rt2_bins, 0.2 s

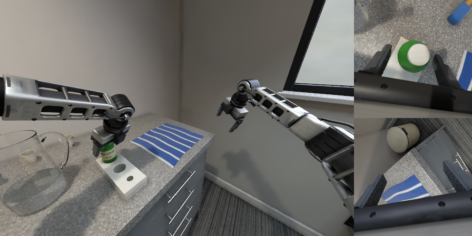R 563 -471 407, 42 -1 -91, -91 -2 -42, 104. L 573 84 389, 40 40 -83, 70 -71 0, 75. Base. Head -21 23. Camera 127 -33 667, 86 -33 -39, -36 -93 0

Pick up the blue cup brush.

0 132 127 129 141 124 101 35 119 118 148 128 128 128 82 128 128 128 128 128
